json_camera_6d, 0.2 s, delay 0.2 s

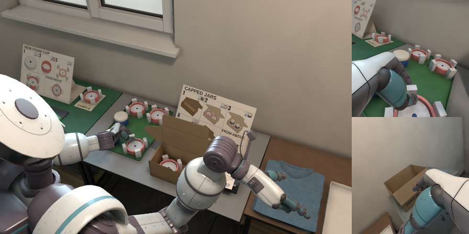R 346 231 982, 81 28 52, 23 66 -72, 83, tips 21 -14 152, 22 125 154, 8 54 93. L -250 105 1839, 59 34 73, 44 62 -65, 14, tips 21 -34 153, 23 -83 155, 9 -54 93. Base. Camera 1376, -2 -73 -68
{"right": {"position": [0.346, 0.231, 0.982], "rotation": [0.541, -0.698, -0.469, 0.231, 0.659, -0.716], "gripper": 0.083, "thumb": [0.021, -0.014, 0.152], "index": [0.022, 0.125, 0.154], "middle": [0.008, 0.054, 0.093]}, "left": {"position": [-0.250, 0.105, 1.839], "rotation": [0.677, -0.705, -0.212, 0.443, 0.620, -0.648], "gripper": 0.014, "thumb": [0.021, -0.034, 0.153], "index": [0.023, -0.083, 0.155], "middle": [0.009, -0.054, 0.093]}, "base": [0.000, 0.000, 0.000]}

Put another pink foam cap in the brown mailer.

{"right": {"position": [0.346, 0.231, 0.982], "rotation": [0.541, -0.698, -0.468, 0.231, 0.659, -0.716], "gripper": 0.084, "thumb": [0.021, -0.014, 0.152], "index": [0.022, 0.130, 0.153], "middle": [0.008, 0.054, 0.093]}, "left": {"position": [-0.250, 0.104, 1.838], "rotation": [0.677, -0.705, -0.211, 0.443, 0.620, -0.648], "gripper": 0.005, "thumb": [0.021, -0.039, 0.153], "index": [0.024, -0.074, 0.155], "middle": [0.009, -0.054, 0.092]}, "base": [0.000, 0.000, 0.000]}
